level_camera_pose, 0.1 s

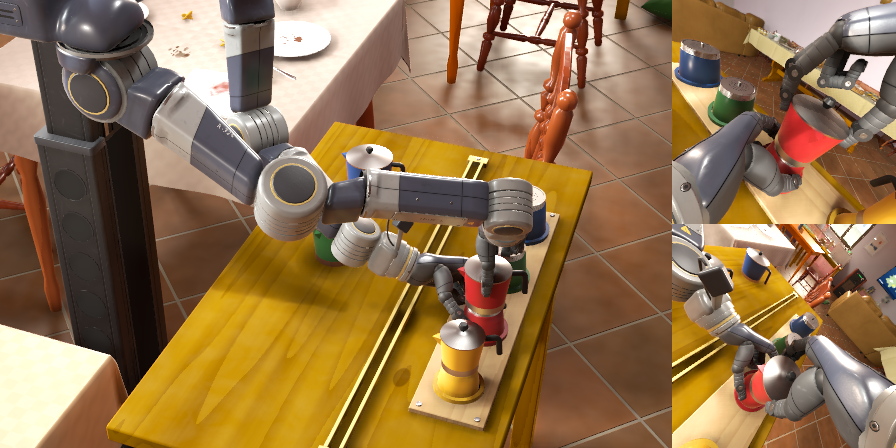R 240 1031 1299, 1 100 1, 14 -1 99, 64, tips 16 6 124, 24 85 125, 7 86 125, -10 43 55, -22 42 51. L 239 1116 1301, 54 48 -69, -79 0 -61, 57, tips 16 -10 124, 24 -80 125, 6 -84 125, -10 -40 61, -21 -39 55. Base. Camera 1159, 0 59 81, 100 0 0
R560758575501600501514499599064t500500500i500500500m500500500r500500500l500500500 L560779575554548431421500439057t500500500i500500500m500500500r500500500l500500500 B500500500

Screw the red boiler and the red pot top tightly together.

R560758575501600501516499599049t503545489i497475496m500476494 L560779575553548430421500439042t503456488i498523495m500522495r500500498l500500499
